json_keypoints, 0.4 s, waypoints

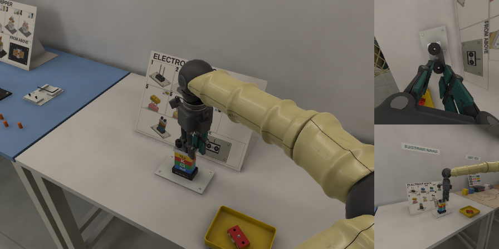R 732 -35 141, 0 0 -100, 91 -42 0, 24. Base. Camera 200 -351 744, 65 41 -64, 54 -84 1
{"arm": {"points": [732.7, -34.9, 261.2, 712.5, -25.5, 141.3, 752.1, -43.7, 141.1]}, "base": [0.0, 0.0, 0.000]}

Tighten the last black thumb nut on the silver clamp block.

{"arm": {"points": [727.4, -29.9, 260.9, 709.1, -7.6, 140.8, 746.5, -52.8, 141.0]}, "base": [0.2, 0.0, 0.000]}
